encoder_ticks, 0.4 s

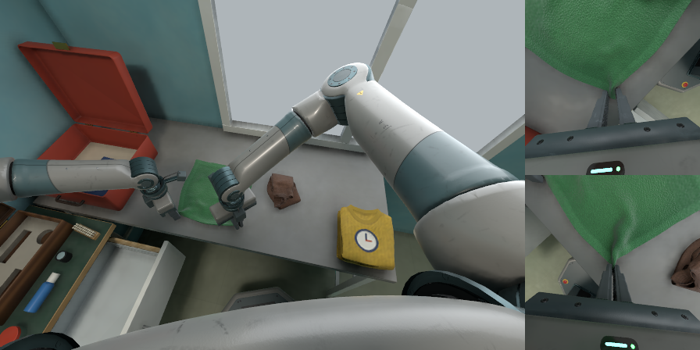R joints 82 5 -123 109 69 -62 86, 419 34 231, 0 0 -100, 43 -90 0, 4. L joints 75 46 -114 109 66 -62 8, 500 261 209, 0 0 -100, -90 -43 -1, 18. Torso joints 788. Base. Head -8 55. Camera 126 -8 937, 56 -8 -82, -14 -99 0
2980,2105,651,3285,2836,1343,3029,4,2897,2568,752,3287,2793,1345,2135,18,788,0,0,2048,1957,2674

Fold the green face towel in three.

2980,2105,651,3285,2837,1343,3029,3,2893,2555,755,3278,2796,1344,2139,5,788,0,0,2048,1955,2673
